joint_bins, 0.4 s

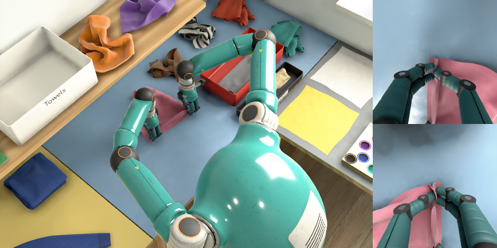R joints 86 96 -68 120 -87 74 66, 427 -342 22, -3 2 -100, -94 35 4, 0, tips 0 -8 144, 12 9 146, -12 8 146. L joints 122 8 -87 57 -82 80 53, 496 -164 19, -2 0 -100, 94 -35 -2, 0, tips 0 6 143, 12 -8 145, -12 -7 145. Torso joints 358. Base. Camera -207 657 1614, 31 -48 -82, -87 -50 -4

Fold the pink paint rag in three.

136 138 137 139 141 140 128 0 128 128 128 128 128 128 128 128 128 137 142 134 155 134 135 148 1 128 128 128 128 128 128 128 128 128 128 128 128 128
